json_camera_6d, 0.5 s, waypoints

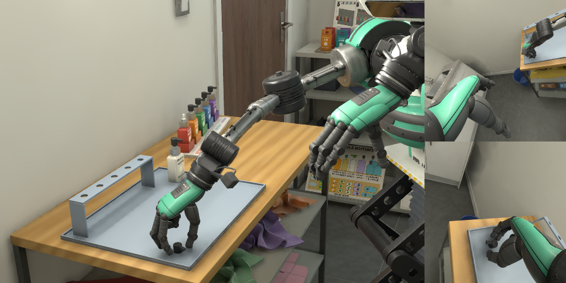R -71 218 1195, 3 94 35, -94 15 -32, 30, tips 15 24 124, 24 69 126, 6 70 125, -10 40 66, -21 39 59. L 224 38 926, 3 94 34, 99 -9 14, 96, tips 15 12 123, 21 -106 124, 4 -106 125, -13 -107 122, -28 -104 102. Base. Camera 636, -3 -94 -34
{"right": {"position": [-0.071, 0.218, 1.195], "rotation": [0.348, 0.318, -0.882, -0.937, 0.148, -0.317], "gripper": 0.030, "thumb": [0.015, 0.024, 0.124], "index": [0.024, 0.069, 0.126], "middle": [0.006, 0.070, 0.125], "ring": [-0.010, 0.040, 0.066], "little": [-0.021, 0.039, 0.059]}, "left": {"position": [0.224, 0.038, 0.926], "rotation": [-0.162, -0.336, 0.928, 0.986, -0.086, 0.141], "gripper": 0.096, "thumb": [0.015, 0.012, 0.123], "index": [0.021, -0.106, 0.124], "middle": [0.004, -0.106, 0.125], "ring": [-0.013, -0.107, 0.122], "little": [-0.028, -0.104, 0.102]}, "base": [0.000, 0.000, 0.000]}

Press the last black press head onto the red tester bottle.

{"right": {"position": [-0.071, 0.217, 1.195], "rotation": [0.348, 0.318, -0.882, -0.937, 0.148, -0.316], "gripper": 0.014, "thumb": [0.015, 0.032, 0.124], "index": [0.024, 0.058, 0.125], "middle": [0.006, 0.063, 0.125], "ring": [-0.010, 0.040, 0.066], "little": [-0.020, 0.039, 0.058]}, "left": {"position": [0.224, 0.038, 0.926], "rotation": [-0.162, -0.336, 0.928, 0.986, -0.086, 0.141], "gripper": 0.096, "thumb": [0.015, 0.012, 0.123], "index": [0.021, -0.106, 0.124], "middle": [0.004, -0.106, 0.125], "ring": [-0.013, -0.107, 0.122], "little": [-0.028, -0.104, 0.102]}, "base": [0.000, 0.000, 0.000]}
